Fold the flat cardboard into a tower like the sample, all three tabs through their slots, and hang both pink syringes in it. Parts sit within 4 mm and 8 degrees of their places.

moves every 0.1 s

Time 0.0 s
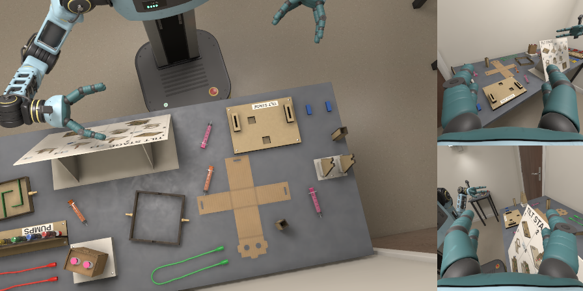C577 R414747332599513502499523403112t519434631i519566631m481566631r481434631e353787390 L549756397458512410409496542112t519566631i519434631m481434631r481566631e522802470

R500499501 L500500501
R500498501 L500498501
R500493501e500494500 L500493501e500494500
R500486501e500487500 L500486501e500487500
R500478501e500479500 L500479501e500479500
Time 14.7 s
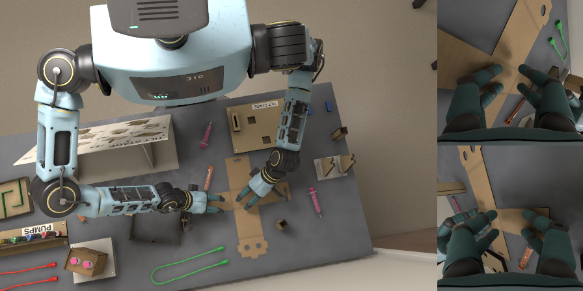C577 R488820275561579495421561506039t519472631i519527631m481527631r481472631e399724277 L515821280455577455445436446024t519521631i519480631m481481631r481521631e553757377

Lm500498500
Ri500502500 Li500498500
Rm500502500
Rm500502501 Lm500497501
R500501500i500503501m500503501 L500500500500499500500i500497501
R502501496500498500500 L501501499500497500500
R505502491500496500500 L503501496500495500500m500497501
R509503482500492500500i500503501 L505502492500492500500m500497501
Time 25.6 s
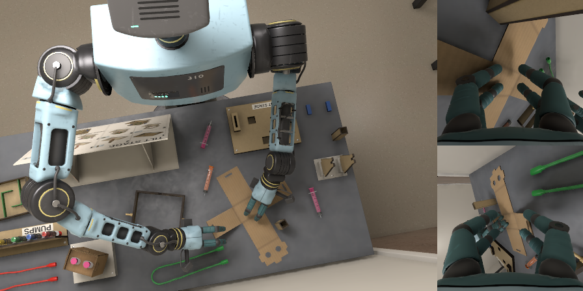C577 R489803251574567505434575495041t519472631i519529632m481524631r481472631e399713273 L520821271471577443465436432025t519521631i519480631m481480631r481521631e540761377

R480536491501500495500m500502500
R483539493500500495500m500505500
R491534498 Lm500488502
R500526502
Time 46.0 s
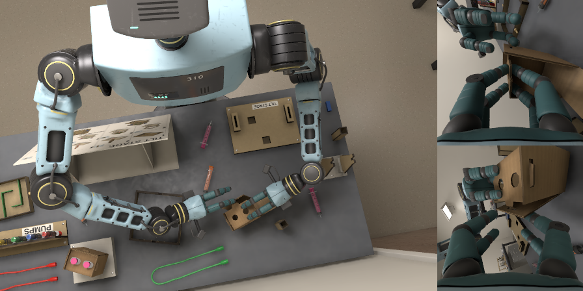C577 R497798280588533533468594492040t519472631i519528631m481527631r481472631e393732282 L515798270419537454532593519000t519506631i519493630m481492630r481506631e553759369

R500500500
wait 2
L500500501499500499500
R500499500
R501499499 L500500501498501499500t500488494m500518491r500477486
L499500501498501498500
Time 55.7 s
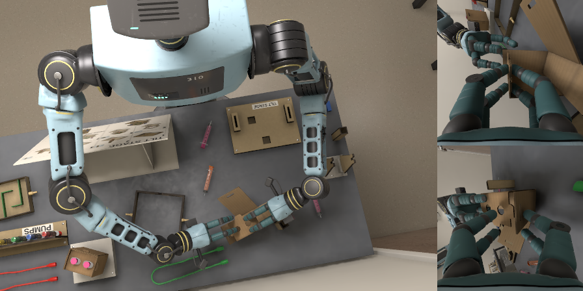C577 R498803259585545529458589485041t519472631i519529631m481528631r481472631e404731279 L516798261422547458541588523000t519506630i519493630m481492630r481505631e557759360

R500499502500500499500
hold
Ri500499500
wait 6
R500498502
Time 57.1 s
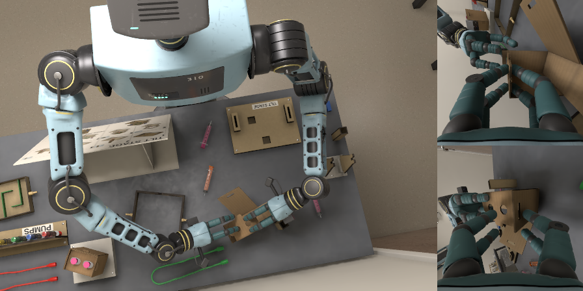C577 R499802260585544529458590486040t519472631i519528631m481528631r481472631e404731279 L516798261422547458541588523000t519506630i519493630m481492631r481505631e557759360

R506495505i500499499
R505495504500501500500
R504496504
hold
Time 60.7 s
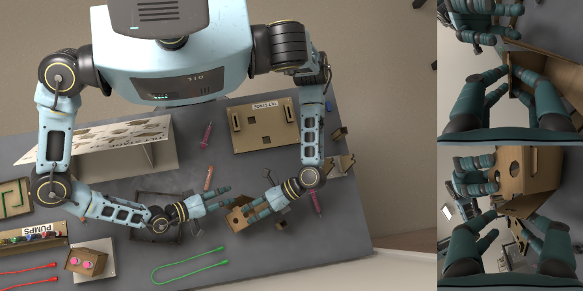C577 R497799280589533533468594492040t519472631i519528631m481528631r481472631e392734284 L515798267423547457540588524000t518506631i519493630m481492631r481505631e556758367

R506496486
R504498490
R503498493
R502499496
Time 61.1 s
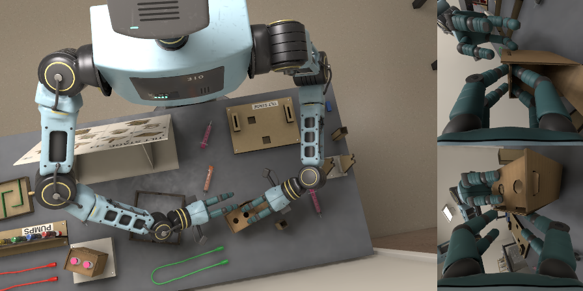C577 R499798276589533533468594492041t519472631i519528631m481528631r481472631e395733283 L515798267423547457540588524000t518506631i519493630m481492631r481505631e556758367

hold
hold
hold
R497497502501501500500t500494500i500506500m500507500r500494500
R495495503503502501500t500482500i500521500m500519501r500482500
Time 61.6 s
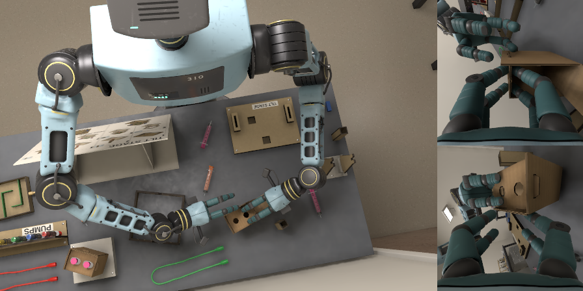C577 R499798275589533532467594493047t519468631i519531631m481531631r481469631e395733283 L515798267423547457540588524000t518506631i519493630m481492631r481505631e556758367

R494494501510507503500t500477500i500530498m500524500r500477500
R494496498516511505500i500522499m500518500
R494498494523516507500i500509500
R495500491526518508500i500500501
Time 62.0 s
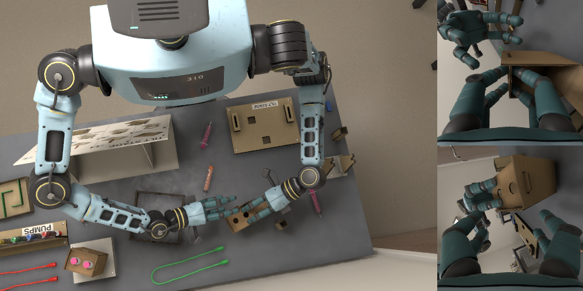C577 R498797274590533527462592513091t519448631i519555631m481551631r481449631e392732283 L515798267423547457540588524000t518506631i519493630m481492631r481505631e556758367

R496502490528519509500m500502500
R496502489529520509500i500498500
R496502489529520509500e497493497
R496502489529520509500e498492496
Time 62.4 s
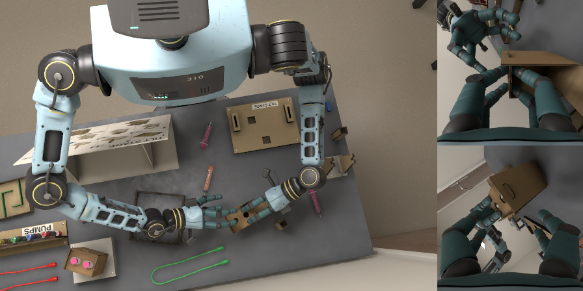C577 R497798270592535518461578549088t519448631i519552631m481552631r481449631e390731283 L515798267423547457540588524000t518506631i519493630m481492631r481505631e556758367

R496502489529520509500e499491495
R496502488529521509500e499491495
R496502489529521509500
R496503488529520509500
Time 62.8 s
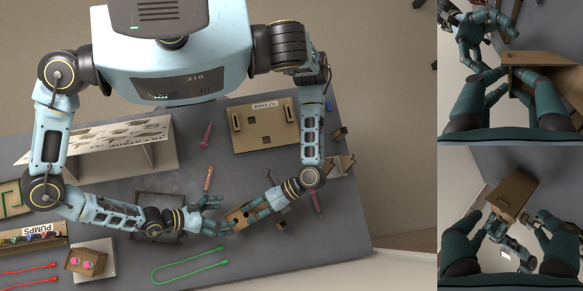C577 R496799266591540509468554578088t519448631i519552631m481552631r481449631e390728281 L515798267423547457540588524000t518506631i519493630m481492631r481505631e556758367

R497502489529519509500
R498503489528517509500
R502504490526509510500
R506506489523498511500
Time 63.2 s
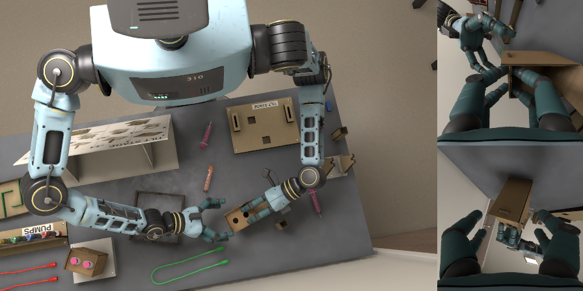C577 R495800263588546508478525594088t519448631i519552631m481552631r481449631e392724278 L515798267423547457540588524000t518506631i519493630m481492631r481505631e556758367

R511508489520486511500
R514509490517478510500e570491490
R517510494513478509500e567508500 L500500501
R519510499510481507500e556520511
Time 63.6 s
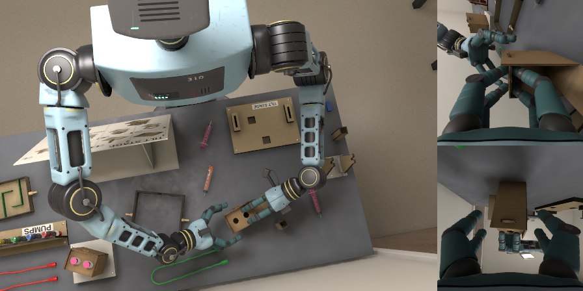C577 R500803260579550534458505590088t519448631i519552631m481552631r481448631e411720274 L515798267423547457540588524000t518506631i519493630m481492631r481505631e556758367

R520512506506488505500e542524514
R520513510e529524515
R517512511e519520513
R514510509e513515510
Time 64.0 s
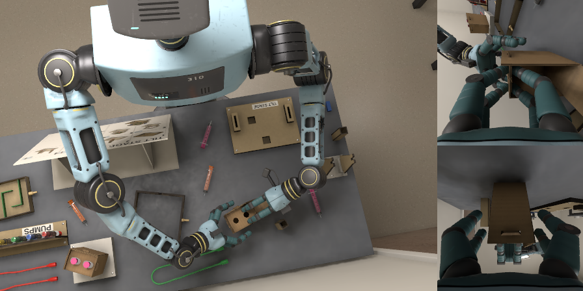C577 R506807263574551543450500587088t519448631i519552631m481552631r481448631e423727278 L515798267423547457540588524000t518506631i519493630m481492631r481505631e556758367

R508507506e508510507
hold
hold
hold
R499499501
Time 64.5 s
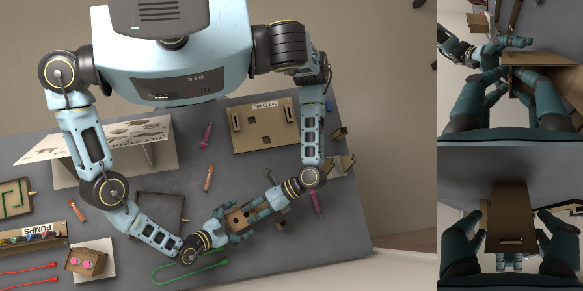C577 R508809264575551542451500587088t519448631i519552631m481552631r481448631e425729280 L515798267423547457540588524000t518506631i519493630m481492631r481505631e556758367

hold
Rt500505500i500495500m500495500r500505500
hold
Rt500505500i500495500r500506500
Rt500505500i500495500m500495500r500506500
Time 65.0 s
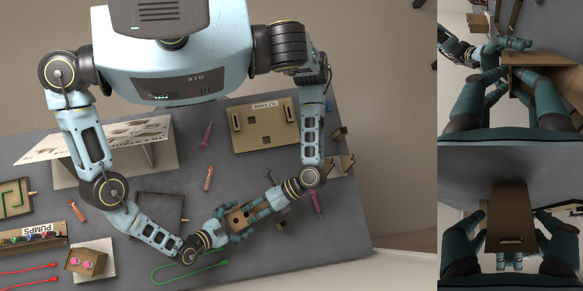C577 R508809264575552542451500587079t519453631i519547631m481548631r481454631e424729280 L515798267423547457540588524000t518506631i519493630m481492631r481505631e556758367

Rt500505500i500495500m500495500r500506500
Rt500505500i500495500m500495500r500505500
Rt500505500i500495500m500495500r500505500
Rt500505500i500495500m500495500r500505500
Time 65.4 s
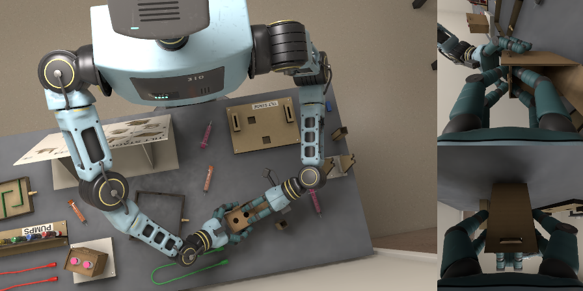C577 R508809264575552542451500587067t519459631i519542631m481542631r481459631e424729280 L515798267423547457540588524000t518506631i519493630m481492631r481505631e556758367

Rt500505500i500495500m500495500r500505500
Rt500505500i500495500m500495500r500505500
Rt500505500i500495500m500495500r500505500
Rt500502500
Rt500506499i500489499m500489499r500511499
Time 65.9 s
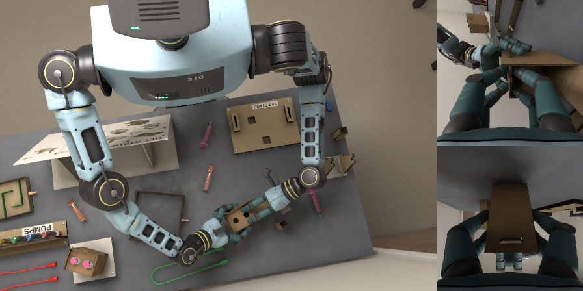C577 R508809264575552542451500587060t519463631i519539631m481539631r481463631e424729280 L515798267423547457540588524000t518506631i519493630m481492631r481505631e556758367

Rt500511499i500483498m500483498r500517498
Rt500511498i500482497m500483497r500518497
Li500520489r500477485
Rm500484498
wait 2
Lt500494497i500511495m500510496r500488493
Lt500499500i500499500m500501500r500501500
Lt500502500i500498500m500498500r500502500
Lt500504500i500496500m500496500r500504500
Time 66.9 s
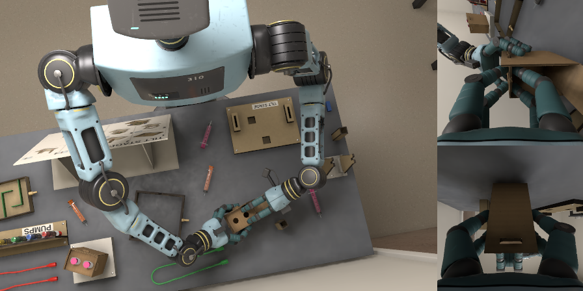C577 R508809264575552542451500587057t519464631i519537631m481537631r481464631e424729280 L515798267423547457540588524001t518508631i519490630m481490631r481507631e556758367

Lt500511500i500490500m500489500r500511500
Lt500521499i500479500m500479499r500524499
Lt500517500i500484501m500484500r500525499
Lt500510500i500490500m500491500r500522498
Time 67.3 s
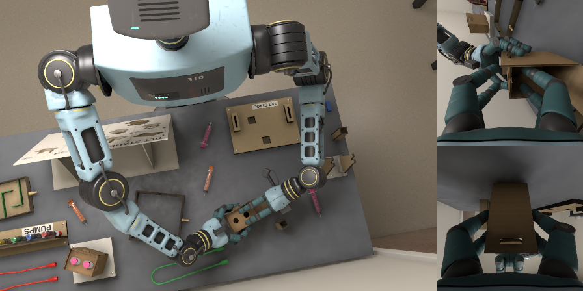C577 R508809264575552542451500587057t519464631i519537631m481537631r481464631e424729280 L515798267423547457540588524037t518527631i519474631m481473631r481529630e556758367

Li500497500r500510499
Lr500498501
L500499501r500493501
L501498502
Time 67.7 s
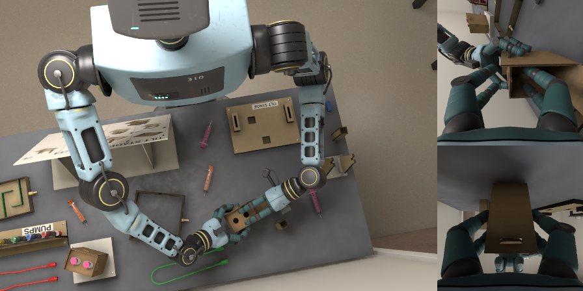C577 R508809264575552542451500587057t519464631i519537631m481537631r481464631e424729280 L515798267423547457540588524040t518528631i519472631m481472631r481532631e556758367

L505496505
L512491509
L519488513499497500500
L524486515499493500500
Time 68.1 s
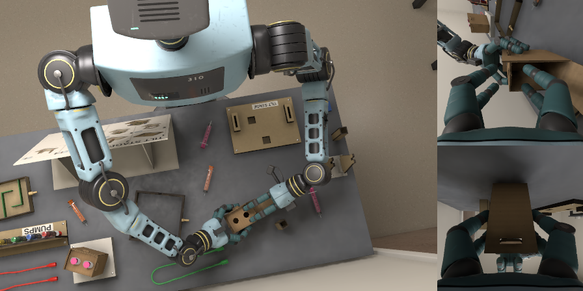C577 R508809264575551542451500587057t519464631i519537631m481537631r481464631e424729280 L519795270424547456540588524040t518528631i519472631m481472631r481529631e558757369

L526488517500486500500
L526491518500478500500
L526493519500472500500
L526494519499468500500
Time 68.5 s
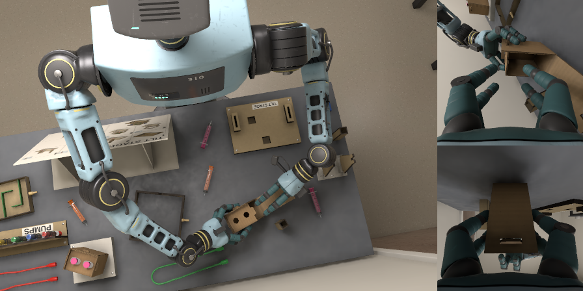C577 R508809264575551542451500587057t519464631i519537631m481537631r481464631e424729280 L528793275435547440533588533040t518528631i519472631m481472631r481529631e556753381

L527495521500468499500
L529497523502470498500
L534501528506476495500
L539507534511484493500
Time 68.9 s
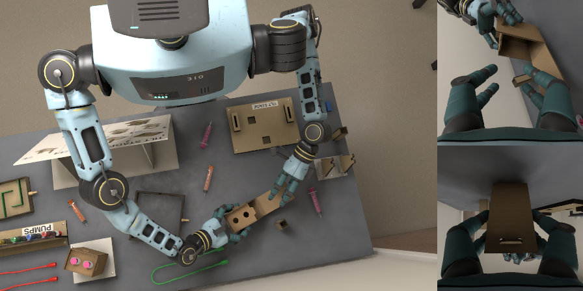C577 R508809264575551542451500587057t519464631i519537631m481537631r481464631e425729280 L538792282458551425524586544040t518528631i519472631m481472631r481529631e548748395

L541516536514491492500
L538526532513496493500
L528532521510499495500
L515532505
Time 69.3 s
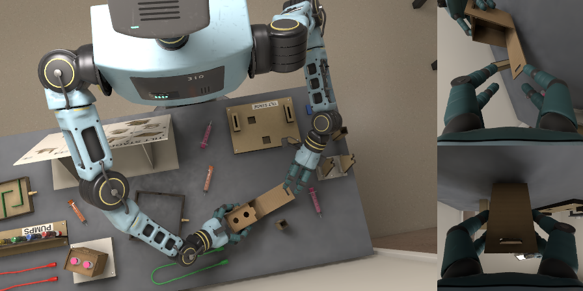C577 R508809264575552542451500587057t519464631i519537631m481537631r481464631e425729280 L549800291465563430527578556040t518528631i519472631m481472631r481529631e549743400

R500500501499500501500 L501523490
R501499502498501503500 L490511480500500499500
R504499504496501508500e497489494 L481499477498499500500
R508498506492501514500e500480490 L475490479495500502500
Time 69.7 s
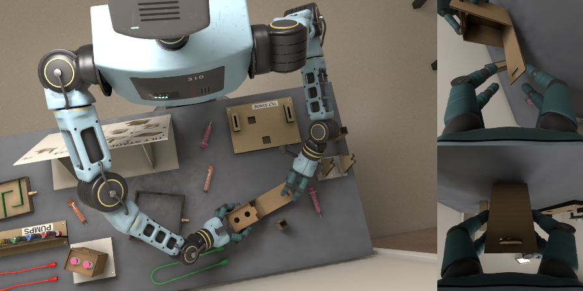C577 R509809264572556541451500587057t519464631i519537631m481537631r481464631e424728279 L547804285466563430528578557040t518528631i519472631m481472631r481529631e550747396

R513499509489500520500e510472490 L471487482492500504500
R516500511486500524500e522466492 L469488484489500505500
R516501510487500523500e529467497 L468491485489500505500
R512501508489500519500e527475500 L468492485490500505500t500499500
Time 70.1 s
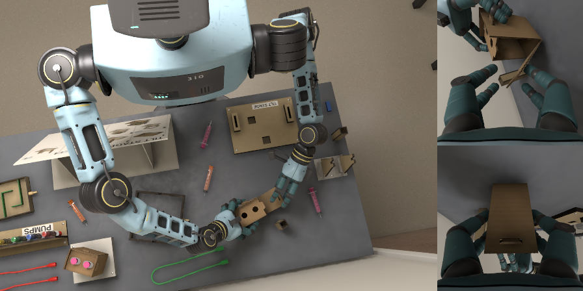C577 R513809267556576532451500587057t519464631i519537631m481537631r481464631e429719276 L538801280463554424524584548040t518529631i519472631m481472631r481529631e546749394

R508501505493500512500 L472494487492500504500
L477495490
R501500501498500503500 L483496493
L488497496
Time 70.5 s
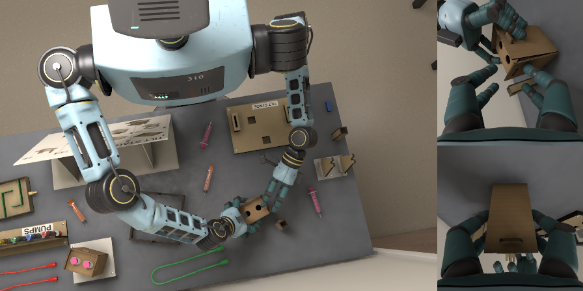C577 R514810268550582528451500587057t519464631i519537631m481537631r481464631e434715277 L531799276462549421521587544040t518528631i519472631m481472631r481529631e543752393

L492498497
Lt500499500
hold
R500500502 Lt501498500
hold
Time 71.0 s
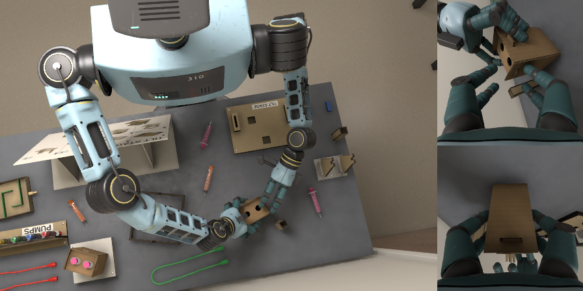C577 R514810267550582528451500587057t519464631i519537631m481537631r481464631e434715277 L530799276461549422522587544041t518529631i519472631m481472631r481529631e542752392

hold
hold
Re498503501 Lt501497500
Re492510501
Re487517501
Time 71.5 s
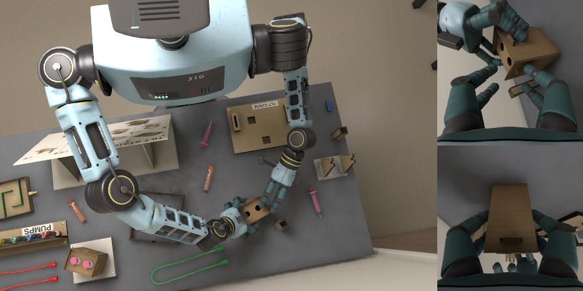C577 R514810268550582528451500587057t519464631i519537631m481537631r481464631e433715276 L530799276461549422522587544040t519529631i519472631m481472631r481529631e542752392

Re483522503
Re484525504
Re484527507 Lt501497500
R501500502e486528509
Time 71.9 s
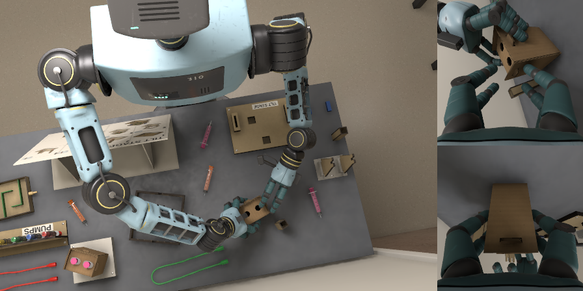C577 R514810268549582528451500587057t519464631i519537631m481537631r481464631e428722277 L530799276461549422522587544040t519529631i519472631m481472631r481529631e542752392

Re488527510 Lt501496500
hold
hold
Lt500496499
